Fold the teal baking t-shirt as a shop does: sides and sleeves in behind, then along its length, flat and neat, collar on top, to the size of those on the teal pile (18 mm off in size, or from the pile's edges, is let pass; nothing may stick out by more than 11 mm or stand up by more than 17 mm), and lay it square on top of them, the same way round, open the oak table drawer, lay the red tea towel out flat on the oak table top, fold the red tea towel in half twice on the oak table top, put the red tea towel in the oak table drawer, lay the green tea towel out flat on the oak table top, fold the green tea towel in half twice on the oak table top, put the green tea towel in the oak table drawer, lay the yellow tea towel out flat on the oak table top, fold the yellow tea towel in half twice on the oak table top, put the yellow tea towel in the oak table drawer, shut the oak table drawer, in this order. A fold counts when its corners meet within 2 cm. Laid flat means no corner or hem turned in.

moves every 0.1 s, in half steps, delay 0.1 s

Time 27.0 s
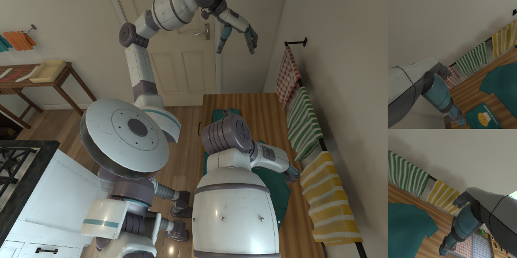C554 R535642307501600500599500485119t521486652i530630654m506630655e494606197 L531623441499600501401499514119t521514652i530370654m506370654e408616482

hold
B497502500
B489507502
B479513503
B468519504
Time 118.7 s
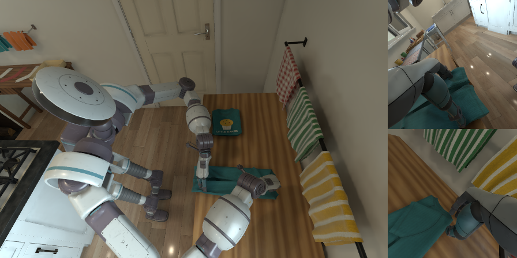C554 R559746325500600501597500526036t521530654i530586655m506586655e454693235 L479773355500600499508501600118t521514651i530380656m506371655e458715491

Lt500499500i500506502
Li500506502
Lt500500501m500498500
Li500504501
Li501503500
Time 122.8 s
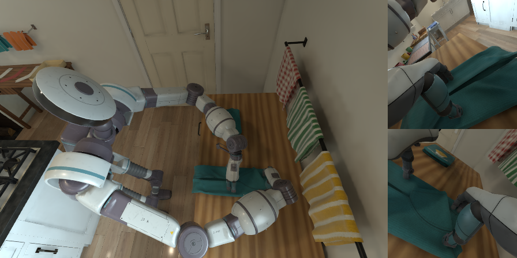C554 R571770341500600500513500599083t521506653i530609655m505610654e471704268 L519772349500600501513499599084t522494653i530390655m506390655e473713472

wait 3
Li500499500
R500502500i500501500 L500502500
hold
Ri500501499
L500504500
R500502500
Rt501500500 L500502500
R500504500
Ri500500501m501501500
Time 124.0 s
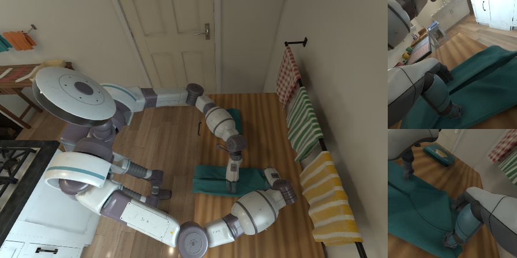C554 R571771341500600500513500599084t521505653i530610654m505610654e471705268 L519773349500600500513500599084t522494653i530390655m506390654e473713472

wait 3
Rt500498500i500502500m500503500 Lt499501501i501498500m500498500
R500502500503500499500 L500502500497500501500t499502501i501497500m500497500
Rt500497500i499503500m500504500 Lt500501500
R501504498502500501500t501496500i499504499m500504500 L502502501497500501500t500503500i500496500m500496500
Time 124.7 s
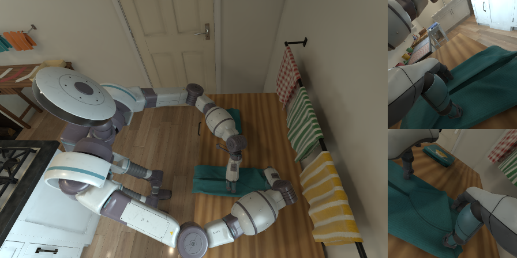C554 R571771341500600501513499599087t521505653i530611655m506613654e471705268 L519773349500600499513501599087t521495654i530388655m506388654e473713472

Rt501496500m500502500 L500502500i500496500m500496500
R500502500t500496500i500502500 L500504500t500504500i500498500
Rt500495500i501502500m500501500 Lt500505500i500498500m500496500
Rt500495500 Li499499500
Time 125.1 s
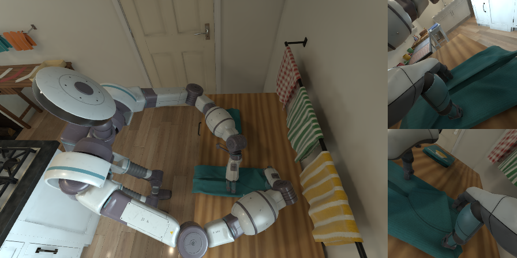C554 R571771341500600501512499599093t521501653i529615654m506615654e471705268 L519773349500600498513502599092t521497654i530385655m506385654e472714473

R501504498t500495500i500502500m500502500 Lt500506499i499498500m500496500
Rt500495499i500502500m500503500 L502502501i499498500m500497500
Rt500495499i500503500 Lt501507499i500496500m500496500
R501502498t500494499i500504500m500503500
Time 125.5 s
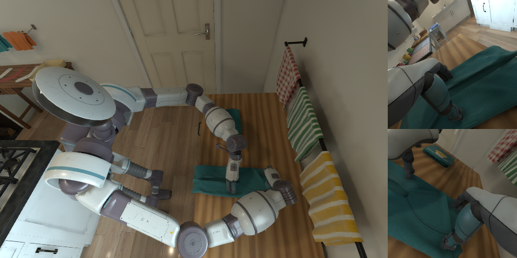C554 R571771341500600501513499599100t521496653i530617655m506617654e471705268 L519773349500600498513502599101t521503653i529382655m506381654e472714473

hold
R500502500m499503500 L500502500
Rt500497500i500503500m500503500 Lt500503500i500498500m500497500
Ri500503500m500503500
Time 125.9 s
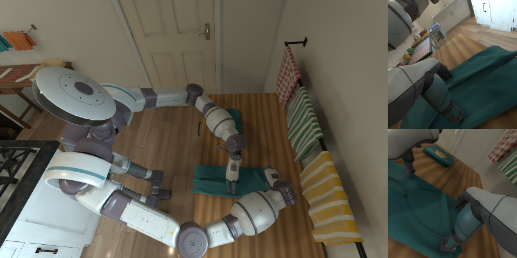C554 R571771341500600502513498599107t521493653i530621655m506620654e471705268 L519773349500600498513502599106t521506653i530380655m506379654e472714473

Ri500503500m500503500 Lt500504500i500497500m500496500
Rt500497500m500504500 L500504500
Rt501496499i500501500m500505500 Lt501504500m500497500
Ri500501500m500505500
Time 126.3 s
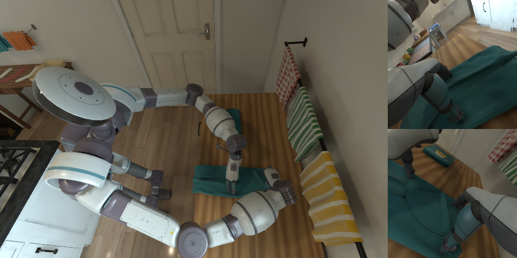C554 R570771341500600501513499599113t521491653i530624655m506623654e471705268 L519773349500600498513502599112t521508653i530377655m506376654e472714473

R503504499t501496499i500502500m500505500 L502502501t501504499i500498500m500496500
Rt500496499i500502500m500505500
R500502500t500497499i500502500 Li500498500
hold
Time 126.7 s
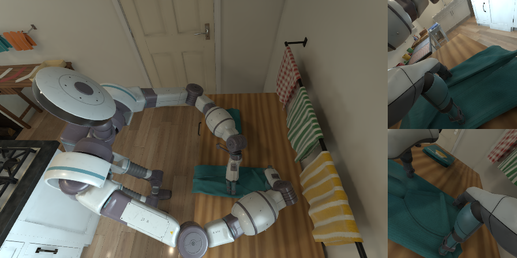C554 R571771341500600502513498599119t522487652i530627654m506629655e471705268 L519773349500600499513502599117t522510653i530374655m506373655e472714473

Rt500499499m499501500 Lm500500499
Rt500500499 Lt500501500i501499500m500499500
Rt500501500 Lt500495501i500501500m500501500
Rt500502500m500499500 Lt500490502i500504501m500503501
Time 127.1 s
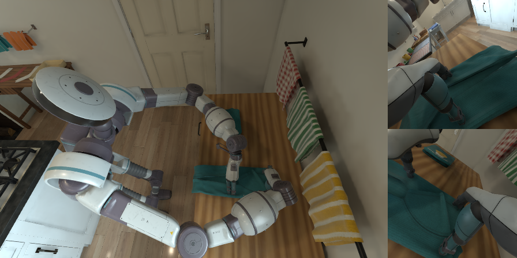C554 R571771341500600502513498599119t522487651i530628654m505630655e471705268 L519773349500600498513502599117t522510653i530374655m506372654e472714473

Rt500505501 Lt500486503i500506502m500505501
Rt500507501i500499500 L500504500t500484503i500506502m500505501
Rt500506502m500499500 Li500504501
Lt500492501i500503501
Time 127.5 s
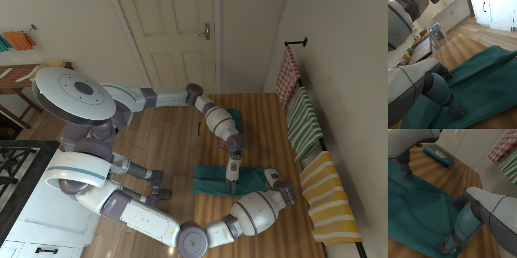C554 R571771341500600502513498599115t522492652i530627654m505629654e471705268 L519773350500600499513501599097t521497656i530382657m506378655e472714473

R502496501t500502501m500498500 L501500498t500496500i500499500
R502488501 L499490497t501499500m500499500
R502474501 L498478499t501502499i500497499
R500464500t500497500 L500468500t500506499i500496499m500498499
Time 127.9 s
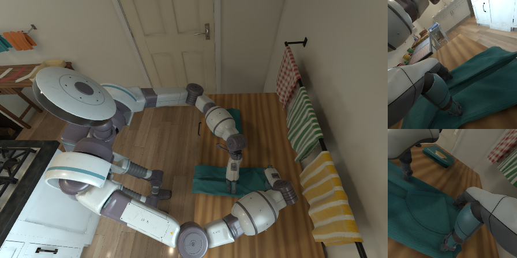C554 R571769341500600501513499599112t522494653i530627654m505627654e471705268 L519771349500600499513501599094t521495656i530382657m506378655e472713473

R500462500t500495500 L500464500t500514497i500493498m500497499
R498470499t500499500i500497500m500496500 L500464500500496500500t500509498m500499499
R498474496500510500500 L506466506500486500500i500500499m500502500
R499476494500520500500t500501500m500499500 L510468514500476500500t500499500m500504500
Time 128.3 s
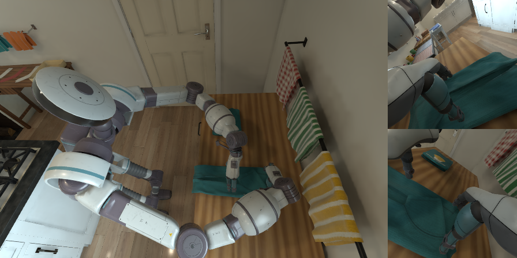C554 R571762341500600502513498599114t522490653i530624654m505625654e471702266 L519764350500600499510502599110t521506653i530375655m506376654e473711474

R498476489500524500500t500503500i500497500m500498500 L518468524500470500500t500496500i500503500m500505500
R495476485500524500500t500503500i500495500m500495500e485486460 L525466535500470500500t500495500i500503500m500505500
R496476481500524500500i500494500e484484459 L532466542500470500500i500503500m500505500e489474536
R495478478500524500500t500503500i500495500m500495500e481486459 L537468545500470500500t500496500i500504500m500505500e489472536
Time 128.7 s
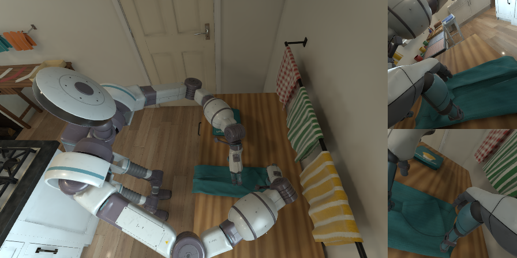C554 R570756338500600501533499594104t522494653i530618654m506620654e467699256 L525756357500600499486501599099t521501653i530381655m506382654e471706482

R493482474500522500500t500505500i500495500m500495500e480488461 L542468549500470500500t500496500i500506500m500505500
R492484471500522500500t499500500i500495500m500495500 L544472550502468501500t500496500i500504500m500505500
R495484471500524500500t499493499i500494500m500495500 L546476546500468500500t500496500i500505500m500505500
R494488472500524500500i500495500m500495500 L546480539500470500500t500495500m500505500
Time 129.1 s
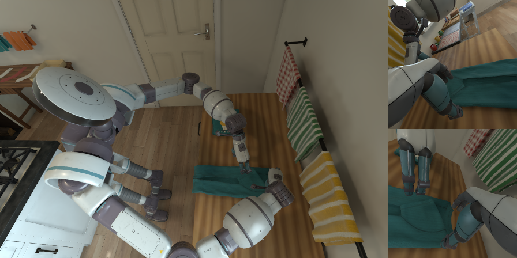C554 R569752332500600501549499587097t521496654i530612654m506614654e463696248 L534749367500600499463501593088t522496653i530386655m506389654e468701488

R493492474500524500500i500495500m500495500 L544484531501470498500i500506500m500505500
R493494474499524502500i500495500m500495500 L541486522501470498500t500495500i500508500m500505500
R494496477500524500500i500495500m500495500 L537492509501472498500i500509500m500505500
R495498478500526500500i500495500m500495500 L535498501501474498500t500495500i500508500m500505500
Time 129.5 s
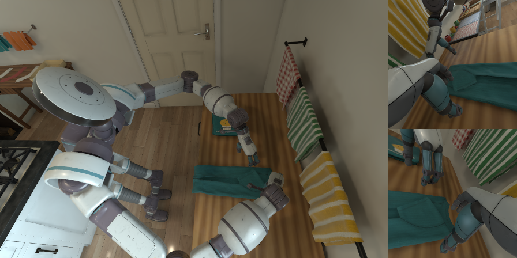C554 R567750327500600500563500578097t521490653i530606654m506609654e460695243 L542747372500600499445501584077t522492653i530394655m506394654e468700489

R494500480500526500500i500495500m500495500e483488475 L532502494501474498500i500503500m500505500
R493500481500526500500i500495500m500495500 L533502493500476500500t500496500i500504500m500505500
R491500480500528500500i500495500m500495500 L533502493500476500500t500496500i500505500m500505500
R493502481500528500500i500495500m500495500 L533502493501476498500t500495500m500505500
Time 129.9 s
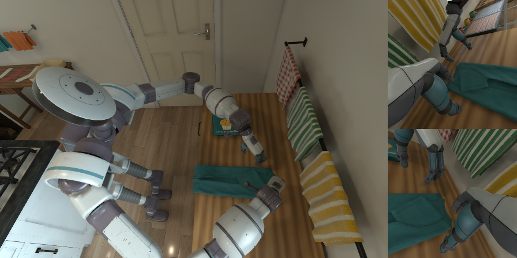C554 R566750322500600500579500562090t521490653i530599654m506602654e455693236 L551747371499600499429500570065t522486653i529401655m506401655e471701485

R493500481500528500500i500495500m500495500 L535504494501476498500i500505500m500505500e516498479
R492500483500526500500i500495500m500495500 L536504492500478500500t500495500i500505500m500505500
R491500480500526500500i500495500m500495500 L533508493500478500500t500496500i500505500m500505500
R491500480498526499500i500495500m500495500 L534508491501476498500t500495500i500505500m500505500
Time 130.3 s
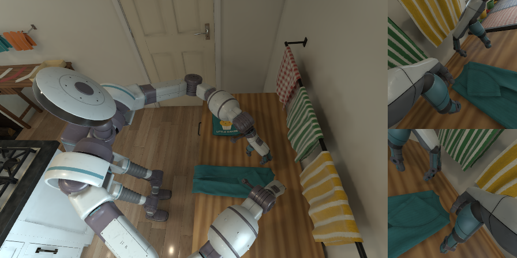C554 R564750318500600501589499546084t521490653i530594654m506596654e453693234 L557748370499600499419500559055t522482653i529407655m506407655e473701481

R492500483498524499500i500496500m500495500 L533510490501478498500t500496500
R494500487500522500500i500497500m500495500 L529508492501482498500t500495500i500503500m500503500
R495502490499518502500t501506501m500499500e496494495 L520508494501486498500t500495500
R497502493499512502500t501518503i500492499m500497499 L517506496501490498500t500495500
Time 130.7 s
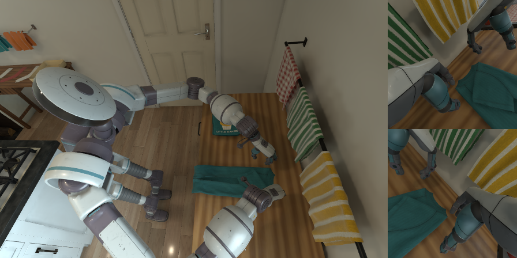C554 R563750314500600501596500528078t521491653i530589654m506590654e450693231 L564750368500600500410500544044t522476653i529412655m506412655e476703474

R498500496t500503500i500499500m500498500 L508504498t500496499i500503499m500502499
Rt500502499 L501502498500498500500t500498500i500500499m499500500
Rt500500499 L500500500m500499500
Rt500507499 L500500500
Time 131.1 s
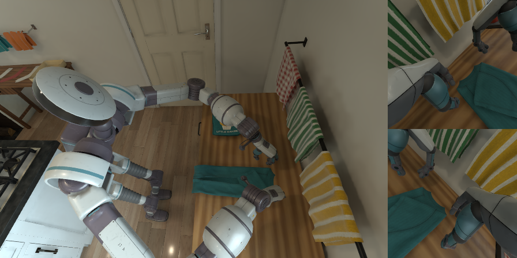C554 R562750314500600500596500526068t522499653i530587654m506588654e450693231 L566750368500600500409500542040t522472653i529413654m505412654e477703473

Rt500510500
Rt500511500
Rt500511500
Rt500511500
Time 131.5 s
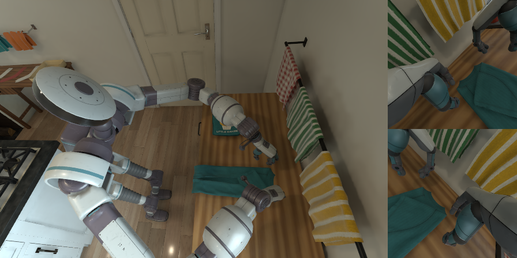C554 R562750314500600500596500526057t522510653i530588654m506588654e450693231 L566750368500600500409500542040t522472653i529412654m506411654e477703473

Rt500511500
Rt500511500
Rt500506500
Rt500506500 Li500499501
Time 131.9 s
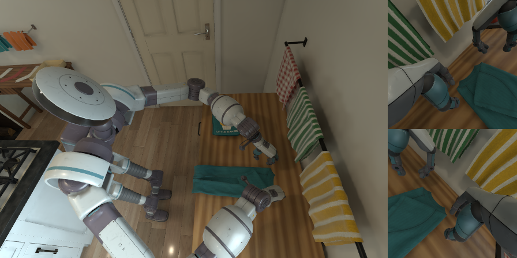C554 R562750314500600500596500527044t522523653i530588654m506588654e450693231 L566750368500600500409500542040t522472653i529412654m506411654e477703473

R505504503500502500500i500498500m500498500 L504504498t500498499i500499500
R513510509t500510498i500493499m500496499 L512512493500498500500t500499500
R524518515500504500500t499502500i500499500m500499500 L520522487500496500500i500501500
R533526519500506500500t500504499i500499500m500499500 L529530485500496500500t500495500i500504500m500502500
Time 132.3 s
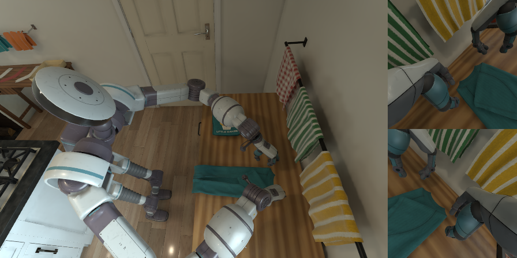C554 R564752315500600500597500525033t522531653i530584654m506585654e451693232 L567752367500600500409500541039t522471653i529411654m506411654e477703472

R534532522500506500500t500505499i500498500m500498500 L530532483501494498500t500499500i500501500
R532530521498506499500t500499500i500501500m500500501 L527532484499494497500m499500500
R527528517498506499500t500503500i500498500m500499500 L521530485498494499500t500495499i500504500m500502500
R522526514499506497500t500497501i500502500 L518530490500494500500t499499500i500501500
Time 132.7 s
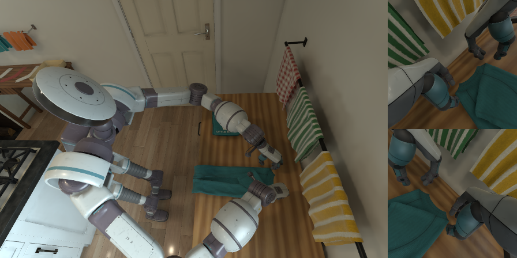C554 R571758320499600500598501521031t522533652i530584654m506585655e456697240 L573759363500600500407500538037t522469653i529413654m505412654e479706466

R515528510499506497500 L514530490501496498500t500499500m500501500e504510483
R509528508t500499500i500501500e509508513 L508530491501496498500t500494499i500503499m500503499e502508489
R504528505500502500500 L507530497t500501500i500501500m500501500
R505524503 L504528498t500498500i500502500
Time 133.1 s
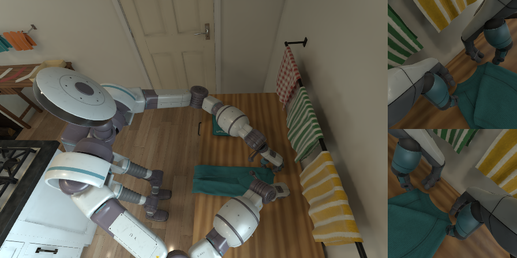C554 R574764322500600500598500518032t522532653i530585654m506584654e459700244 L576766361500600500406500534029t522465653i529416654m506415654e480709461

R502524504 L501528498t500504501i500499501m500500501
R501522503 L501524498
R500518500 L501520498
R500512500 L501512498
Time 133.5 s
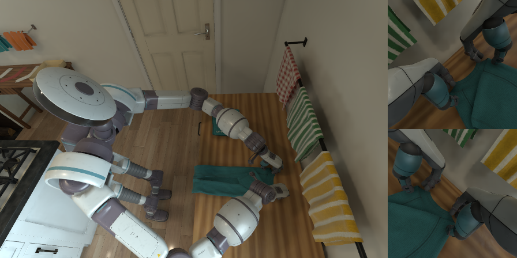C554 R575769322500600500598500517032t522532653i530584654m506584654e459702246 L576771361500600500406500534032t522467653i529416655m506415655e480711460

R500506500 L500506500
hold
Rt500503500i500499500m500499500
Rt500508499i500496499m500497499
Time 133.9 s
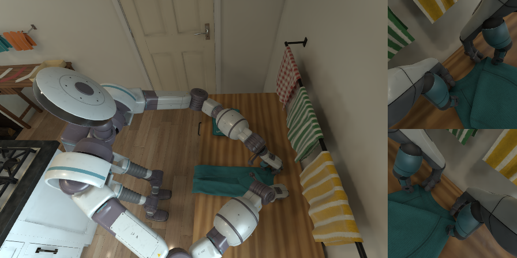C554 R575770322500600500598500517032t522532653i530584654m506584654e459703246 L576772361500600500406500534032t522468653i529416655m506416655e480712460

Rt501511498i500493499m500496499
Rt500508498i500495499 L500502500
R500504500t500502500i500498500 L500504500
R502506501t499498501i500501501 L500506500
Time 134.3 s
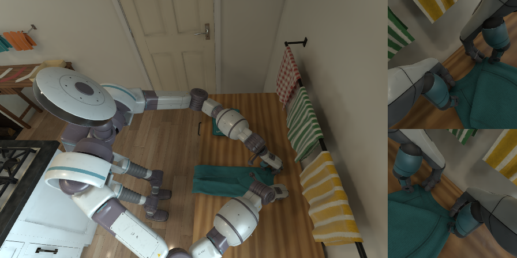C554 R575771322500600500598500517017t522542651i530578653m506580653e459703246 L576773361500600500406500534032t522468653i529416655m506416655e479712459

R502506501t499496501i500502501m500500501 L500506500
R500506500 L500506500t500501500
Rt500497501m500499501 L500506500
Rt500497501 L500506500
R500508500 L500508500
hold
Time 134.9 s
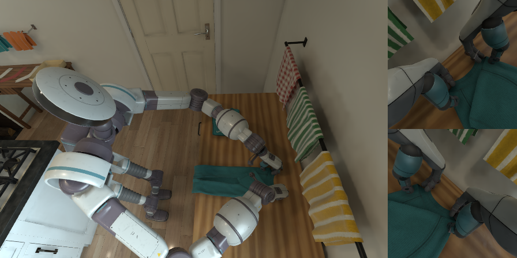C554 R575771322500600500598500517019t522540652i529580654m506580654e459703246 L576773361500600500406500535032t521467653i529416655m506416655e479713459

Rt500496501 Lt500502500
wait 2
R498508499 Lt501500500i500502499m500501499
R497508498t500495501i500502501m500501500 L497506501t501494499i500506499m500503499
R497508498i500501501 L495506504t502484496i500511497m500506498
R494508498 L495506504t503474492i500517495m500509497
R494508498 L494506501t503470489i500519493m501510496
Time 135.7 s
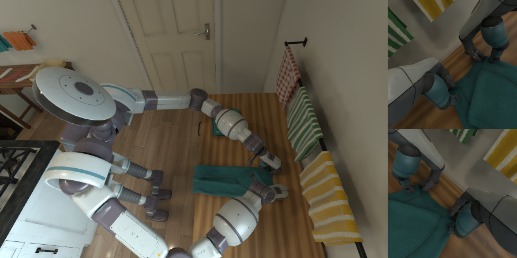C554 R574771322500600500598500517021t522539652i529580655m506580654e459703246 L575774362500600500406500534016t522458651i529424653m506420653e479713460

R494508498t500502500i500497499m500498499 L494504501t502480493i500513496m501508498
Rt501510498i500492498m500495499 L494504501t501487495i500511496m500506499
R494508498t502519494i500486495m500492497 L493506503t501493498i500509497
Rt503528489i500481493m500490496 L493506503t501494498i500510497m500503500
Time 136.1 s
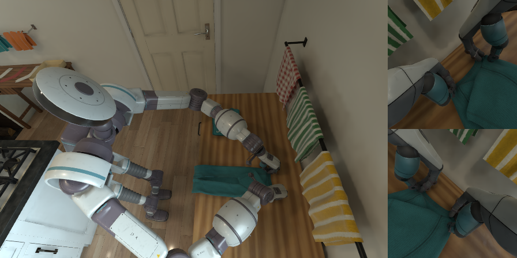C554 R573771322500600500598500517012t522543651i529575653m506577654e458703245 L574774362500600500406500535000t523442646i530431651m506429651e478714461

R497506498m500491497 L495506504t501497500i499508498m500501501
Rt502520492i500487495 L496508502500500500500t502492498i499512497m500503501
R498506499t502520492i499486495m501495499 Lm500503500
Rt502521491i499484494m501495498 Lt502493498i500511497
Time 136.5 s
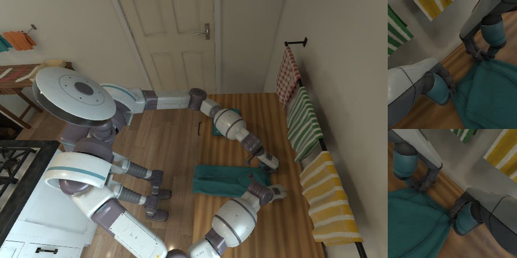C554 R573771322500600500598500517000t523553649i530571652m506569651e458704245 L573774362501600500406501535000t522443648i529431653m506432652e478714462

R500506500t502519492i499484495m500495499 L499508502t501496499i500509497m500501500
R500508500t502516494i500485496m500497500 Lt501501501i500506498m500499501
Rt502513495i500488496 Lt500504502i500503499
Rt503519492i500483494m500495499 Lt501498500i500507498m500500501
Rt502519493i499484494 Lt502490496i499512496m500503499
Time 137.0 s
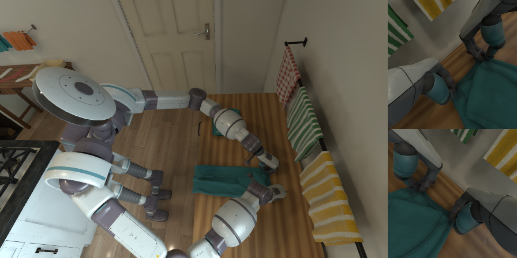C554 R573771322501600500598499517000t522552650i530570653m506567652e458704245 L573774362501600500406501534000t522445649i530431653m506432653e478714462

Rt503523490i499481492m500494498 Lt503481492i499517493m500506497
R500508500t503525489i499480491m501493497 Lt504478490i499519492m500507497
Rt504525488i500479491
L502508501t504479490i499520491m501507497
Rt504525488m500493497 Lt504478490
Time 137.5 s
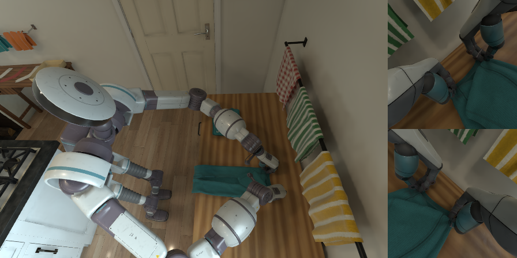C554 R573771322500600500598500518000t522553650i530570654m506566652e458704245 L573774362501600500406501534000t521443649i530432653m506435652e478714462

Ri498479491 Li499521491m501507497
R500508500 L501506503
Rt504525488m501492496 Lt505477489
Lm500507497
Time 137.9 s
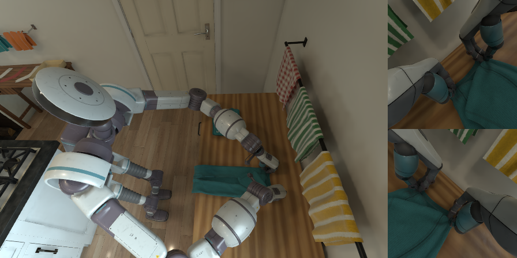C554 R573771322501600500598499517000t522554650i533568654m506566652e458704245 L573774362501600500406501535000t520443649i527432654m506435652e478714462

Li502522490
hold
R500506500 L502506504
R497502501500500500500 L501500503
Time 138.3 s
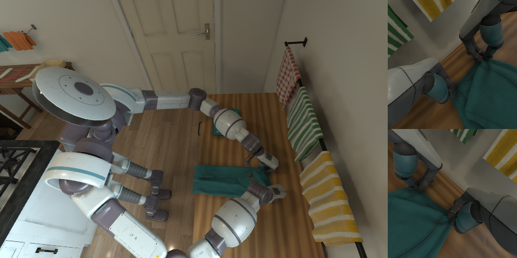C554 R573771322500600500598500517000t522555650i533568654m506566652e458704245 L573774362501600500406501535000t519444650i525432654m506436652e478714462

R494494501 L498492503500500500500t507476488
R492486502499502497500 L495484504499500497500
R490478501500502496500 L493476503
R490476501500500496500 L490474501498500496500
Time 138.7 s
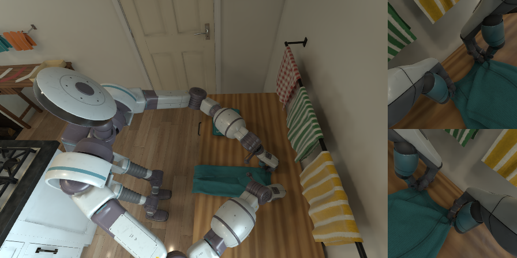C554 R571768322502600500599498517000t522555650i534568654m506566652e456703243 L572771363502600500406502535000t519443649i525432654m506436652e477713464

R490478501 L491474499
R492482502501500498500 L493480500499500497500
R494486501501500498500 L496484502
R497492501 L496492502
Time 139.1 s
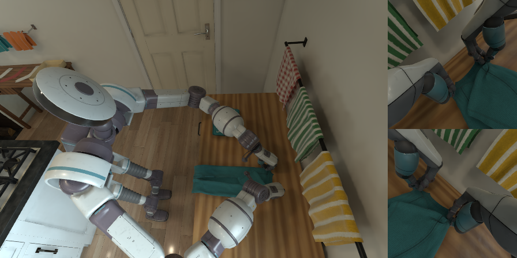C554 R569764322504600501598496517000t522555649i534568654m506566652e455702241 L570766363504600499406504535000t519443649i525432654m506436652e476712466

hold
hold
R500500500 L500500500t506477489i504522491
Lt505484492i504517493m500504498
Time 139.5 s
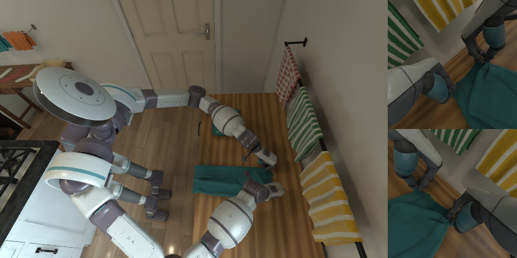C554 R569764323504600501598496517000t522555649i534568654m506566652e455702240 L570765363504600499406504534000t519443649i526432654m506436652e476712466

Lt503491496i502512496m500501500
Lt501498499i498505498m500499501
Lt500505501i499501500m500497502
Lt499509502i500498501m500496502
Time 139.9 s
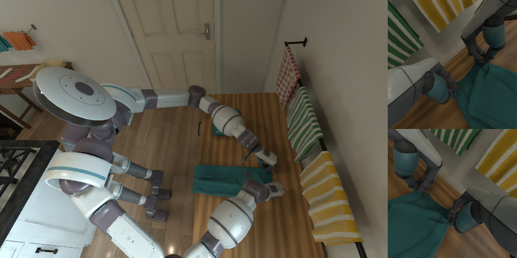C554 R569763323504600501598496517000t522555649i534568654m506566652e455702240 L570765363504600499406504534000t521445650i531433654m506436653e476712466

hold
L503502499t500507502i500496501m500497501
L504502498t500508501i499493500m500494500
L504502498t501504501i499496500m500496500
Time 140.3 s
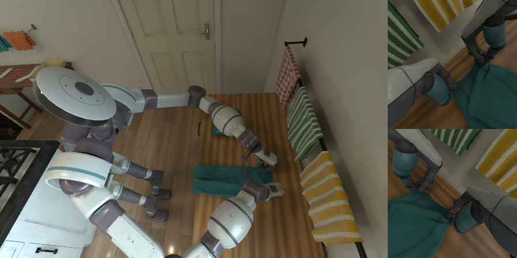C554 R569763323504600501598496517000t522555649i534568654m506566652e455702240 L570766363504600499406504534002t520453652i531430655m506431655e477712466

L506502499t501505501i499495500m500495500
L507502497i500498500
L507502497t500505501i500495500m500495500
L507504497t500501500i500499500m500499500
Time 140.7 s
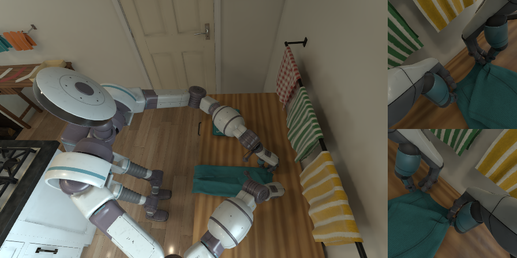C554 R569763323504600501598496517000t522555649i534568654m506566652e455702240 L572766362504600499406504534015t521460653i531424655m506425655e477712465

Lt500503500i500497500m500496500
L504502498t501500500i499501500m500499500
L505502496t500504501i499497500m500496500
L507502497t500501501i500500499m500499500
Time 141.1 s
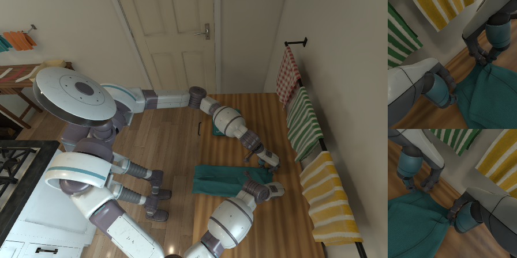C554 R569763323504600501598496517000t522555649i534568654m506566652e455702240 L573766362504600499406504534019t521462653i530423655m505422655e477713464

L507502497499500502500t500504500i500496500m500496500
L506502499t500499500i500500499m500501500
L503502499t500502500i500497500m500498500
L503502499t500505500i500495500m500495500
